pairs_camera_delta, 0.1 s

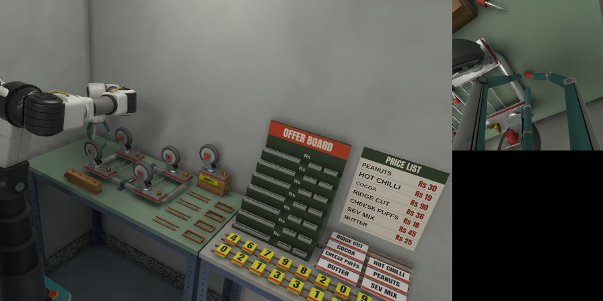R -640 -16 1864, -13 89 45, -6 -46 89, 31, tips 0 -22 199, 19 11 200, -19 11 200. Base. Camera 981, 13 -88 -45

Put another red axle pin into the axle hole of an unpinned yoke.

position x=-4 y=+26 z=+13 rotation rx=+0.2 ry=-0.9 rz=-0.2 grip=-1 thumb thumb_x=+0 thumb_y=+0 thumb_z=+0 index index_x=+0 index_y=+0 index_z=+0 middle middle_x=+0 middle_y=+0 middle_z=+0 | base forward=+0 left=+0 turn_left=+0.0
